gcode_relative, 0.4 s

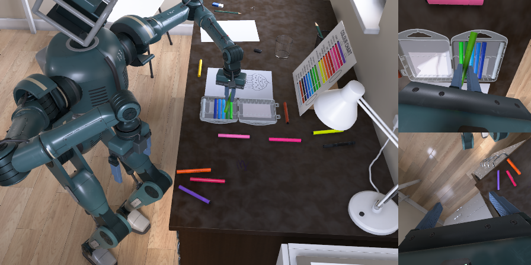R 400 -221 1064, -1 -1 -100, 0 100 -1, 110. L 345 414 834, 0 0 -100, -95 -30 0, 12. Base. Camera 972 -772 1937, -39 60 -70, 83 55 1

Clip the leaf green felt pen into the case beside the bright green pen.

T2 G91 G1 X-3.8 Y23.3 Z-11.9 A0.0 B-0.3 C10.2 S6.6
